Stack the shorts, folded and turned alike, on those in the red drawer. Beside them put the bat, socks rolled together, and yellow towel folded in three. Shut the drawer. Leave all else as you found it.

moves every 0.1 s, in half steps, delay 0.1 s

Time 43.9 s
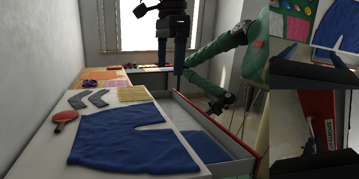C519 R619639508419557487444418491012e614571623 L522523359500600500484500599110e632486298

R526496502e514506504
R526496502e514506504
R526496502e513506506
R524496502e514504504
R524496502e514504504
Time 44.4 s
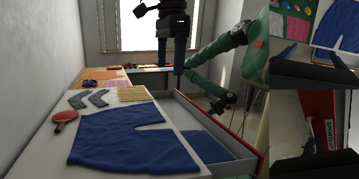C519 R622639509419557487444418491012e618573625 L522523359500600500484500599110e632486298

R524496502e514504504
R524496502e514506504
R524496502e514506504
R524494502e514504504
R526494502
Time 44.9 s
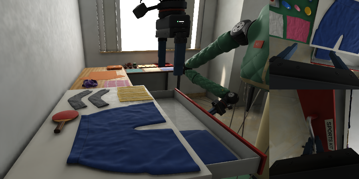C519 R625639509419557487444418491012e621574626 L522523359500600500484500599110e632486298

R526494502
R524494502
R524494502
R524494502
R526494502
